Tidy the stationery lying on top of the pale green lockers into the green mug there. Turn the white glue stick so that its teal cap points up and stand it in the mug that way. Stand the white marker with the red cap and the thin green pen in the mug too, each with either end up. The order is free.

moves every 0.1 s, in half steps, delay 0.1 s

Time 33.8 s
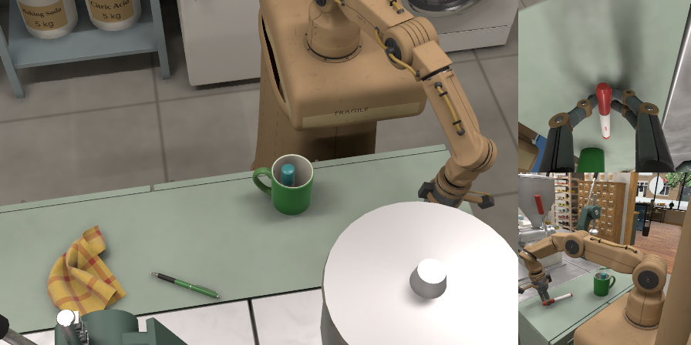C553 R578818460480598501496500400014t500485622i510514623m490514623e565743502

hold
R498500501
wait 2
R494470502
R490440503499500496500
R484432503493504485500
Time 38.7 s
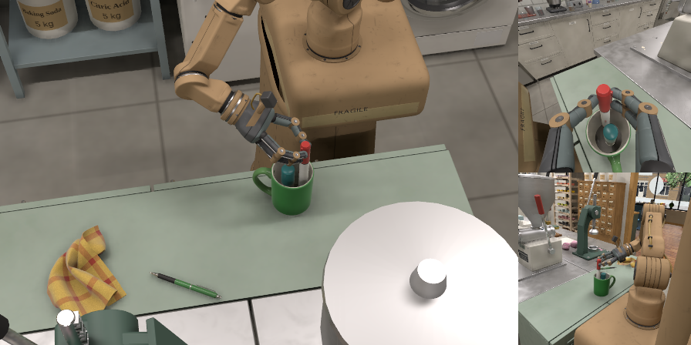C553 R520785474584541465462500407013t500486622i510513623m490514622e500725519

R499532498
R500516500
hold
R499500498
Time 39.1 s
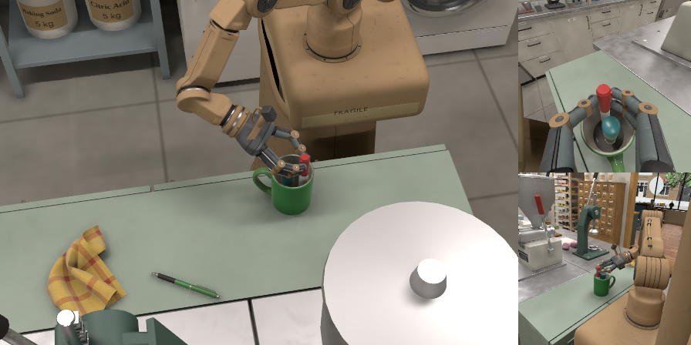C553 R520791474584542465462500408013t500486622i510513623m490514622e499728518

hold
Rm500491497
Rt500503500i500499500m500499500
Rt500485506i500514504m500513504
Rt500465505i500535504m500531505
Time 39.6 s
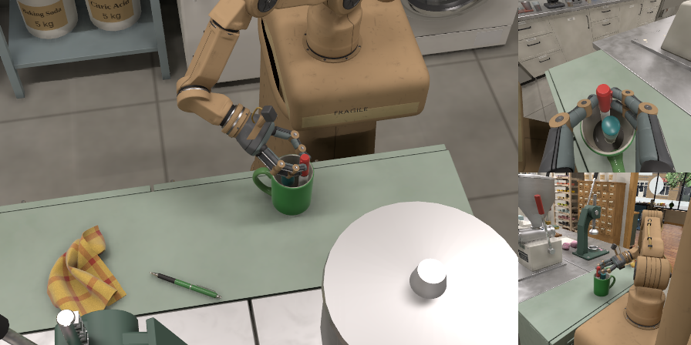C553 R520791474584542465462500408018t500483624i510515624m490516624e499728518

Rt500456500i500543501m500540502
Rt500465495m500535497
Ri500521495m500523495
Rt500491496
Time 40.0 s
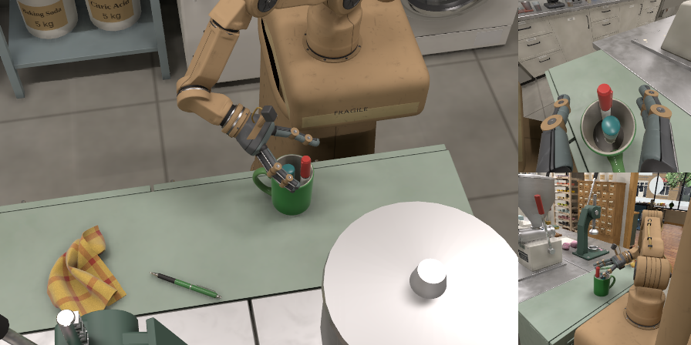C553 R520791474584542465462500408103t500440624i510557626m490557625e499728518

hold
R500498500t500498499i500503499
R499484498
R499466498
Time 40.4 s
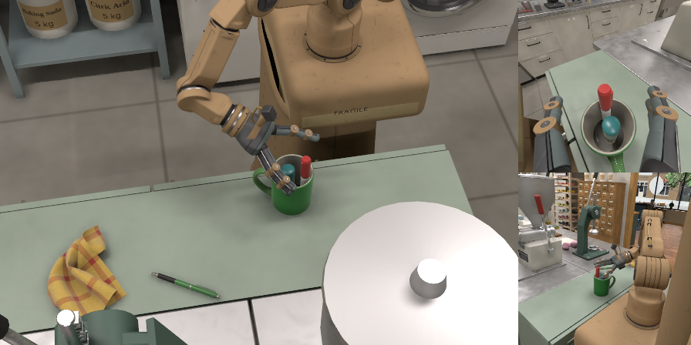C553 R520789474584542465462500408106t500436622i510563623m490562623e499727518

R500448500
R499438498499500503500t500504501i500497500m500497500
R498442494492496513500t500510501i500491500m500492500
R496450493487494523500t500513500i500489500m500488500
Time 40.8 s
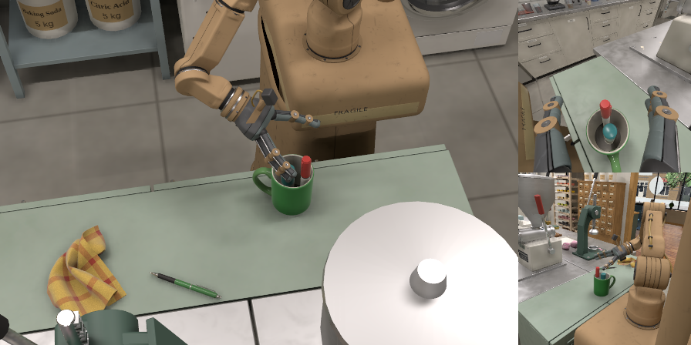C553 R519777474582546465463496407104t500440623i510559624m490559624e504718522

R492454488485492530500t500511499i500490499m500489499
R486456483483492533500t500508499i500490499m500490499
R481462479483490531500t500506500i500489497m500489496
R479466475485490530500t500505500i500491497m500495500
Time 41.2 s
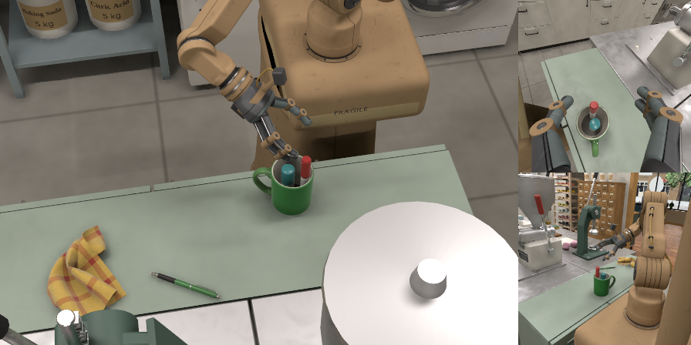C553 R516768471571560464472476407078t500452622i510545623m490544622e510711525

R476470472487490532500t500505498i500494496m500495496
R474472471487490532500t500506495m500497497
R473476469485490532500t500499501i500497499m500495498
R471482469486490534500t500498502i500500499m500499499
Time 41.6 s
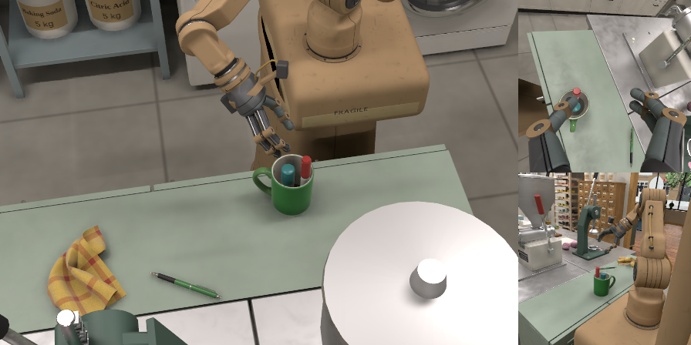C553 R510762465558572462488462408066t500458620i510538619m490538619e513710525

R471486468488490533500t500503498
R470490466487488532500t500509498i500497500m500498500
R468494466490488533500t500502498i500501500m500501500
R468498466490488533500t500500498i500501500
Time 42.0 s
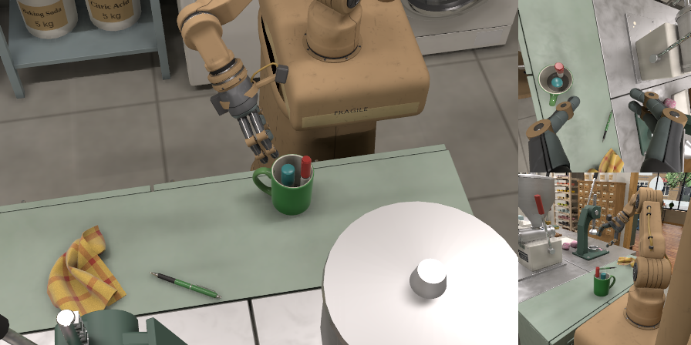C553 R503760458542582460507454412061t500462620i510537619m490537619e513712522

R468502466490488533500
R468506466490488533500
R468510466490486535500
R470512466490486535500
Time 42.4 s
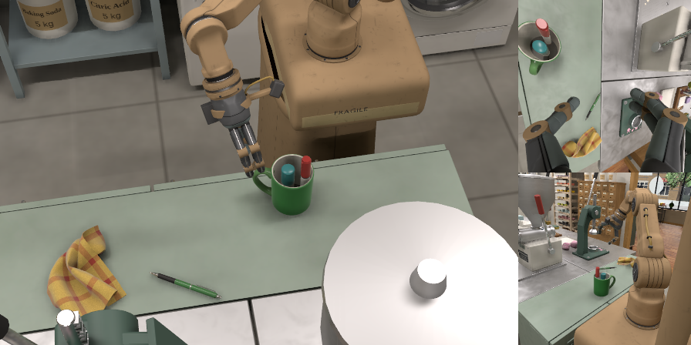C553 R496761451525587458528452417064t500460618i510539619m490539619e513715518

R470514466492486534500
R471518468494484533500
R471522469494484533500
R474522471492486534500
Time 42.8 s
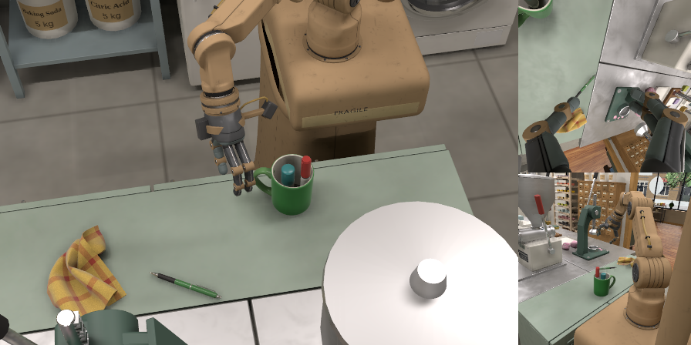C553 R489765444508589455550458424064t500460618i510539619m490539619e513718514

R474524471494486533500
R474526473496484533500
R474530473496484533500
R475530475496484533500
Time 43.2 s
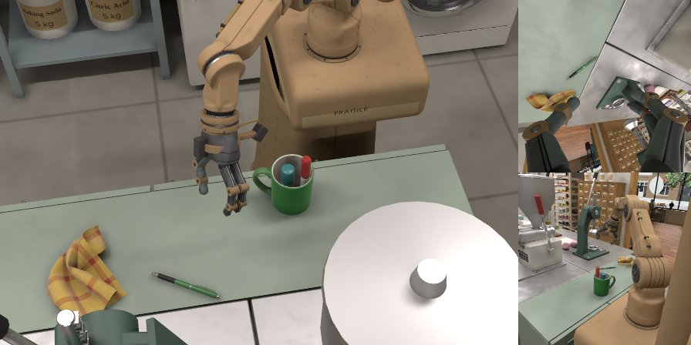C553 R483770438491587452567470433064t500460618i510539619m490539619e514720511

R477532474496484533500
R477534476497484535500
R478536478498484534500
R479538480498484534500
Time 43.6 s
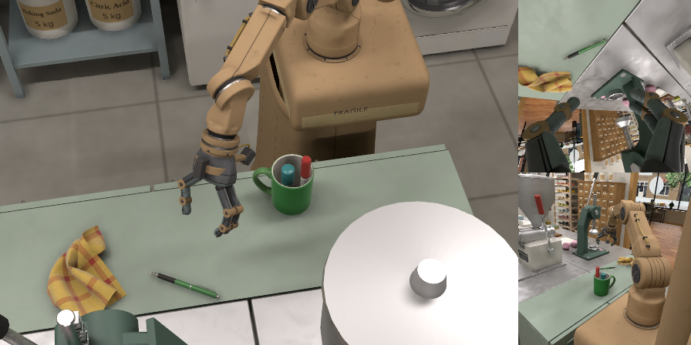C553 R478778432476582448581488443064t500460618i510539619m490539619e515723508

R479538480498484534500
R479538482500484534500
R481540481500486534500
R482542483500486534500
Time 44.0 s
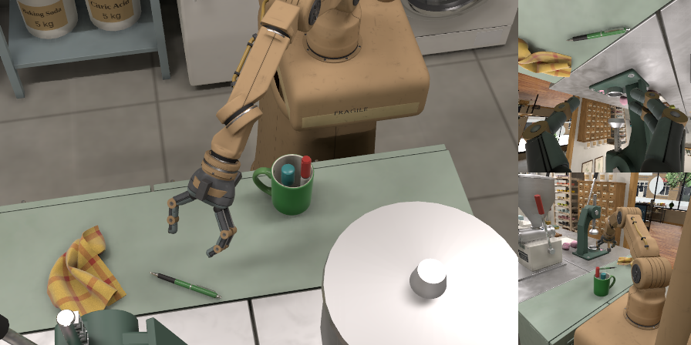C553 R473786428462574444588510453064t500460618i510539619m490539619e516727505

R484542484500488525500
R486542483501492516500
R484542484501496508500
R485544486
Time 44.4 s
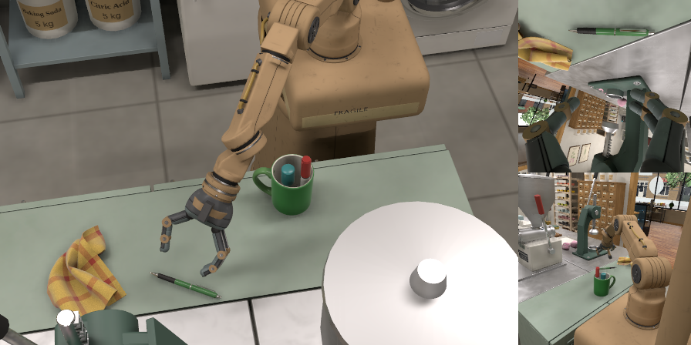C553 R470795424456569442589522459064t500460618i510539619m490539619e515735502

R486544488
R488544489
R491546492
R494542496
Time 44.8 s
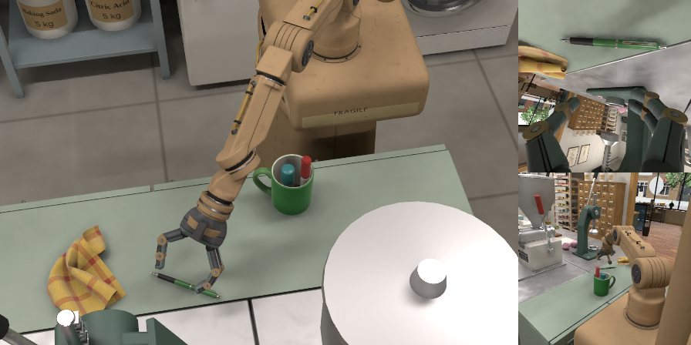C553 R468805422456569442589522459064t500460618i510539619m490539619e513746500

R497526497
hold
hold
hold
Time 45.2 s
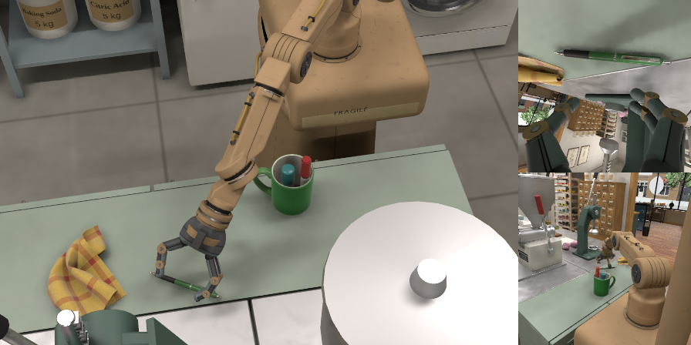C553 R467808422456569442588522459064t500460618i510539619m490539619e513750499

hold
hold
hold
R498498501
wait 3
R498518501
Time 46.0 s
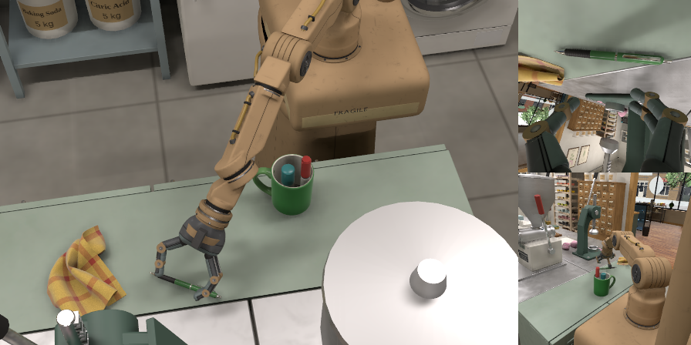C553 R467808422456569442588522459064t500460618i510539619m490539619e513749499

R497534499
R497536499
R501530504502502499500
R510516524510504497500
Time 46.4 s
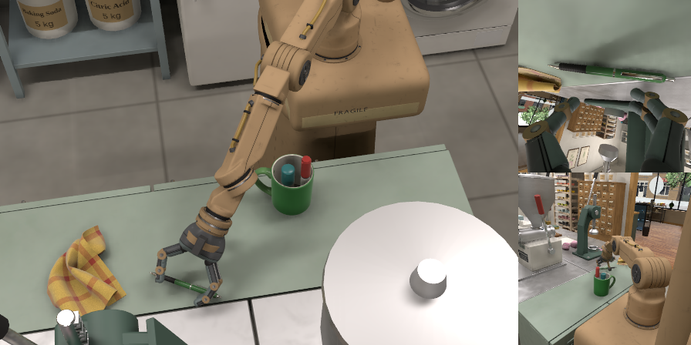C553 R467815422456569443588522459064t500460618i510539619m490539619e513756499

R517504545516504493500
R514500550520506491500
R507500546522508491500
R500500544522510489500
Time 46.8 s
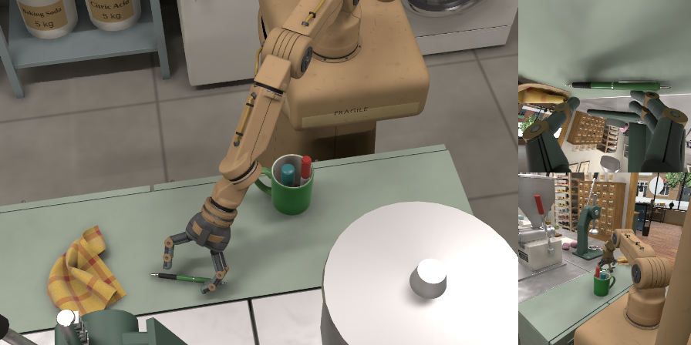C553 R469816432458578455588523458064t500460618i510539619m490539619e513746500

R495500542522510489500
R488502542522512489500
R484502541522514489500
R478502537522514489500
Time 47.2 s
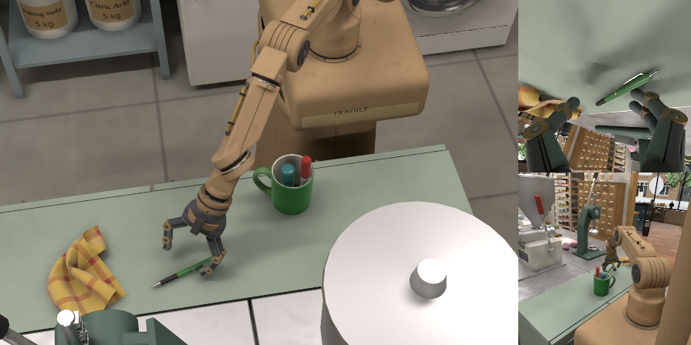C553 R467816441461588471586522453064t500460618i510539619m490539619e511745501

R477498533520512489500
R487478519511508494500
R496460506504504499500
R501468502
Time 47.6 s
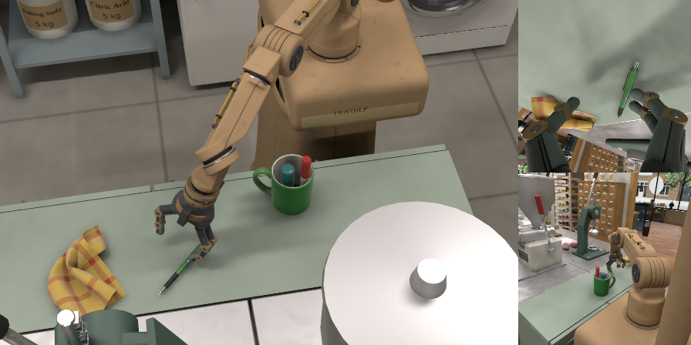C553 R464812446464592481584522450064t500460618i510539619m490539619e509746502

hold
hold
hold
hold
R518484498496504487500t500501498i500497497m500498497
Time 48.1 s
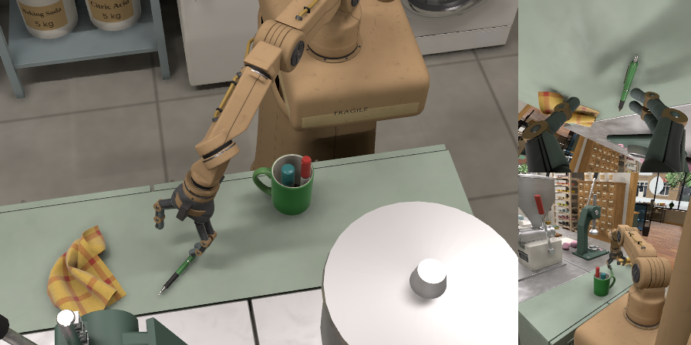C553 R464810446464592482584523450064t500460618i510539619m490539619e509745502

R535474499492508475500t500506494i500492491m500492491
R535494499489508472500t500511491i500488491m500489491
R529522499489508474500i500489494m500489494
R516522499494506483500i500490497m500490497
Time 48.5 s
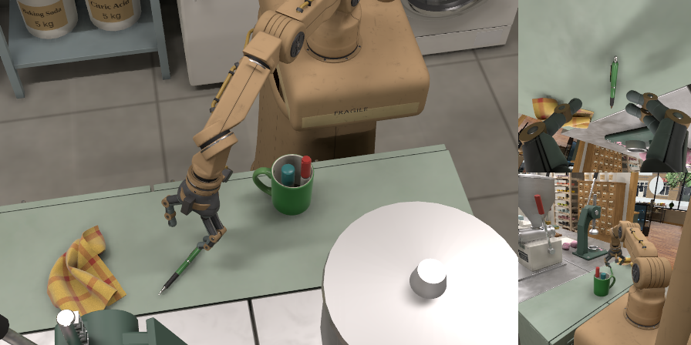C553 R471809446479595477583505445046t500469611i510529610m490529611e509741503

Rt500503498i500494499m500494499
Rt500503500i500495500m500494500
Rt500507500i500496500m500495500
hold
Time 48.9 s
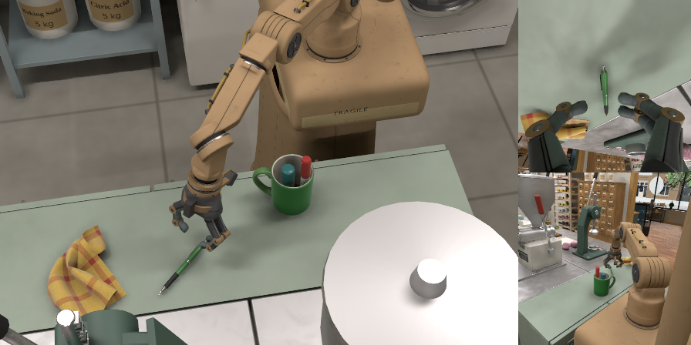C553 R472811446483596476582500443033t500473608i510521609m490521609e508741503

hold
Rt500503500
R500502500t500499500
Rt500501499i500497499m500497499
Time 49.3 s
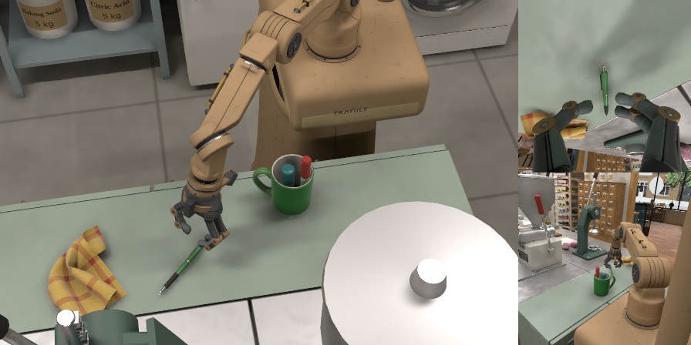C553 R472811446483596476582500443025t500479608i510519609m490518609e508741503

Rt500500499i500500501m500500499
Rt500503499i500498499m500498499
R500500500t500502500i500501500m500501500
R499514498t500501501
R499538496
R498550494i500500501m500500501
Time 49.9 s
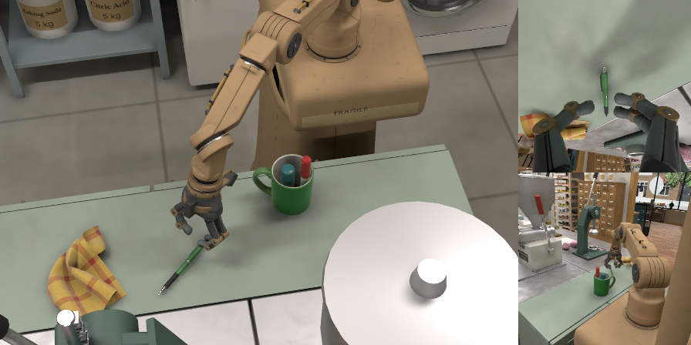C553 R472813446483596476582500443023t500481608i510518609m490517609e508744503

R496546495t500503499i500498500m500498500
R497532497t500501500i500499500m500500501
R499514498t500503499i500498499m500498499
R499504498t500501500i500499500m500499500
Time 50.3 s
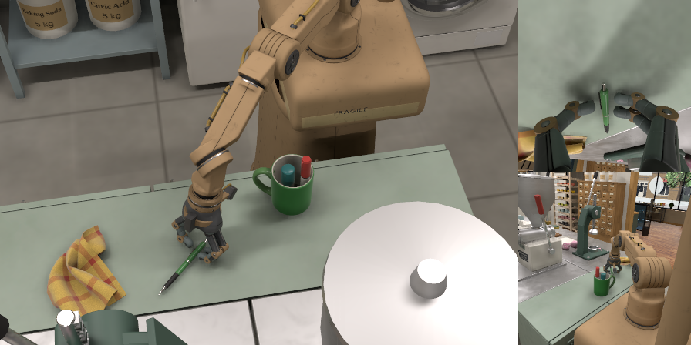C553 R472822445483596476582500443020t500482608i510517608m490517609e507751502

hold
Rt500501500i500499501m500498500
Rt500502499m500498499
Ri500499500
Ri500498500
Rt500501500m500499500
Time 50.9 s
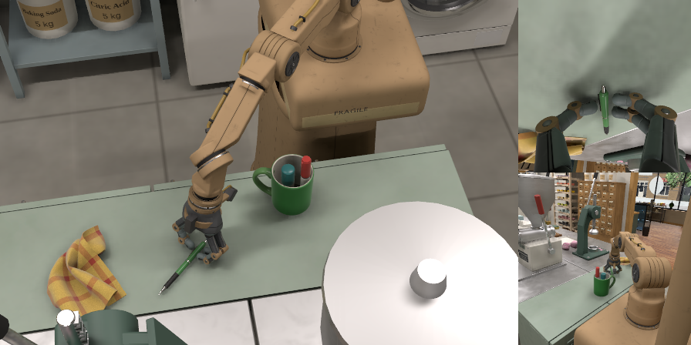C553 R472822445483596476582500443014t500485607i510514607m490514608e507752502

Rm500499500
Rt500501500i500499501m500499500
Rt500501500m500499500
Rt500501500i500499501m500499500
Rt500501500m500499500
Rt500501500m500499500
Rt500501500i500499500m500499500
Rm500499500
Rm500499500
Rt500501499i500499500m500499500
Rt500501500
Rt500501500i500499501m500499500
Rt500501500
Rt500501500i500499501m500499500
hold
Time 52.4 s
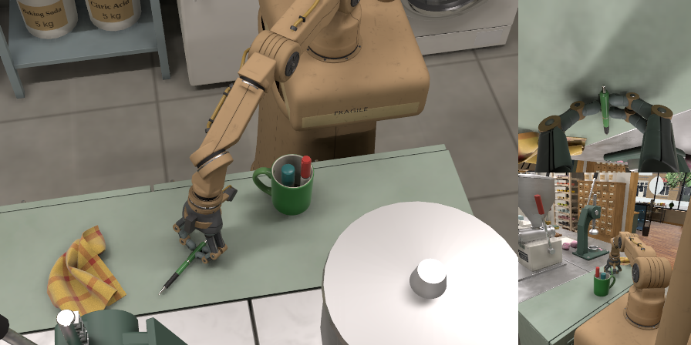C553 R472822445483596476582500443009t500488607i510512608m490511608e507751502

Rt500501500i500499500m500499500
Ri500498500
hold
Rt500502499m500499500
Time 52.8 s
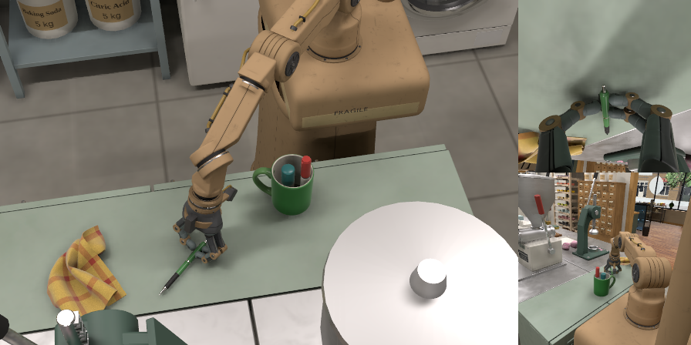C553 R472822445483596476582500443008t500488607i510511608m490510608e507751502

hold
R502502508503496497500
R508502525510492492500
R512502536516490491500
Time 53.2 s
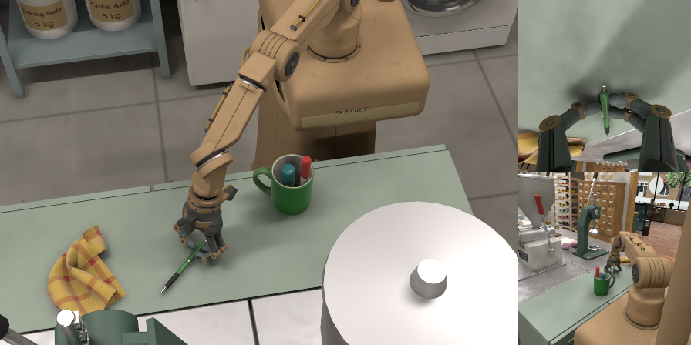C553 R473822446485596478583500445008t500488607i510511608m490510608e507750502

R515502539518488490500
R515502539518488490500
R513504540518490490500m500498500
R510502530514492491500
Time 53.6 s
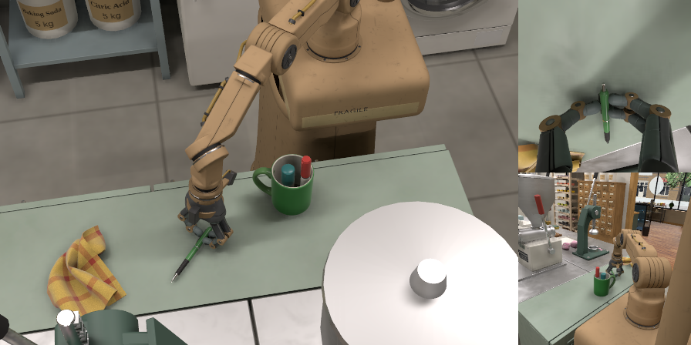C553 R476822455494599489588500452008t500488607i510511608m490510608e506747503

hold
hold
Rt500501500i500499500m500499500
hold
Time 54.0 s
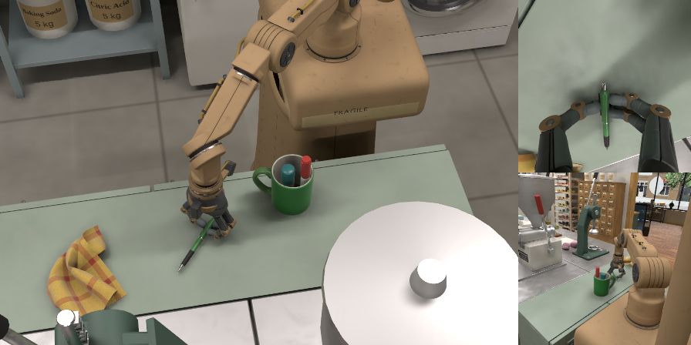C553 R477822458497600493589500454008t500488608i510511609m490510608e506747504

Rt500504498i500497499m500498499
R500500500t500506497i500495498m500496499
R500498500t500503498i500498499m500498499
Rt500499500i500501500m500500501
Ri500502500m500501500
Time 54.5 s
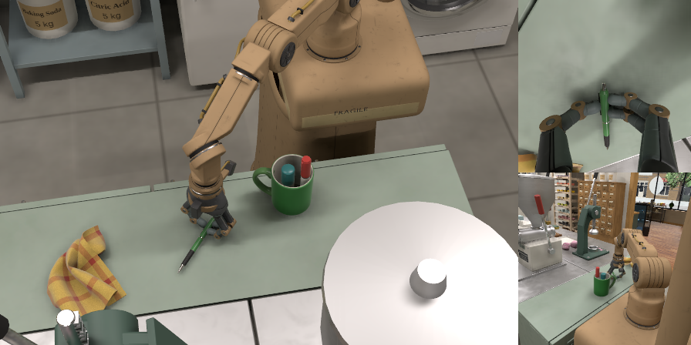C553 R477822458497600494589500454007t500488608i510510608m490510608e506747504

Rt500498500i500503500m500502500
Rt500497500i500503500m500503500
Rt500496500i500505500m500505500
Rt500495500i500505501m500507501
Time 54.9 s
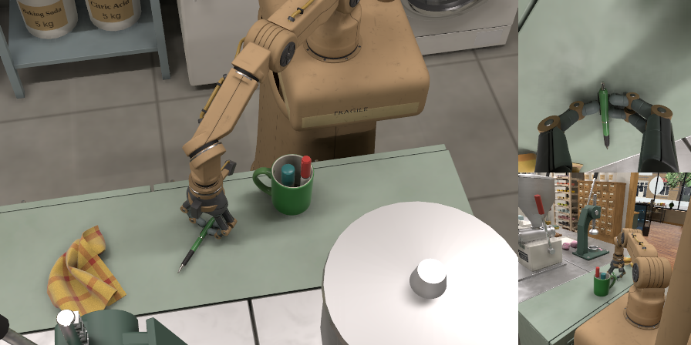C553 R477822458497600493589500454012t500486608i510513608m490512608e506747504

hold
hold
Ri500502500
Ri500501500
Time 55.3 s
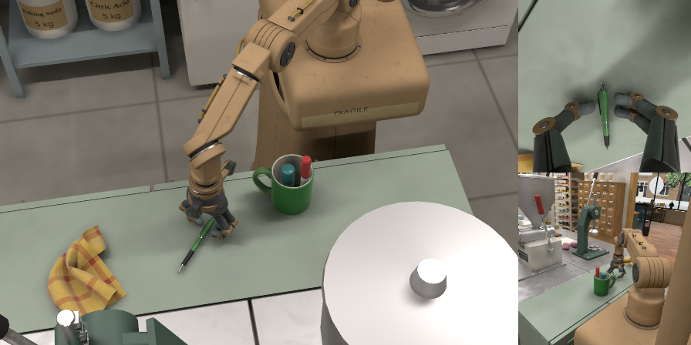C553 R477822458497600493589500454022t500481608i510518609m490518609e506747504

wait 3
R501502502t500502500i500499500m500499500
R501504502500498500500t500504499i500497499m500497499
Rt500505500i500495500m500495500
Rm500495500
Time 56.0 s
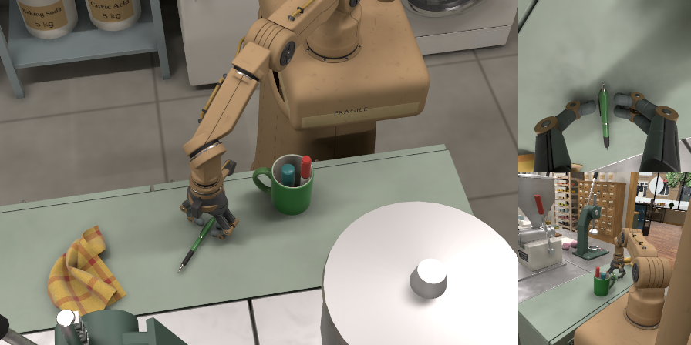C553 R477822459497600493589500455017t500484608i510516609m490516609e506747504

R500502500t500503501i500496501m500495501
Rt500502500i500496500m500495500
Rt500503500i500496501m500495500
Rt500503500i500496501m500495500
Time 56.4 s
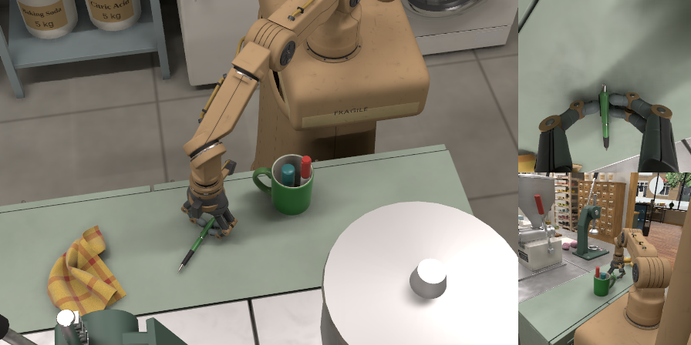C553 R477822459497600493589500455009t500487608i510511609m490510609e506746504

Rt500499500i500500501m500499500
Rt500501498i500499499m500498498
Rt500502498
hold
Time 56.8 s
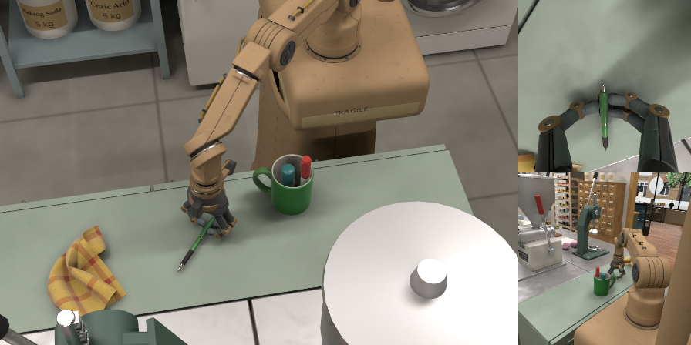C553 R477822459497600493589500455008t500487607i510510608m490509609e506746504

Rt500503499i500498499m500497499
hold
hold
R500498500t500504499i500498500
